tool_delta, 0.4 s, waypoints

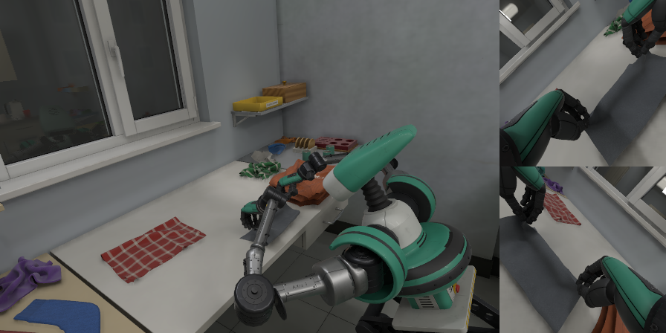R 92 601 1169, -19 98 4, -96 -20 22, 0, tips 16 48 120, 22 57 126, 5 55 125, -12 50 122, -28 52 109. L -32 599 989, -12 98 16, 56 20 -80, 0, tips 17 -46 122, 23 -58 126, 4 -51 124, -13 -50 121, -28 -52 109. Base. Camera 1442, -3 35 94, 100 9 0

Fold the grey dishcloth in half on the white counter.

R494519525507499508500t502517491i498484494m499494496r500500500l500500500 L490486525493498491500t502480489i497518493m500504497r500500500l500500500 B500500500
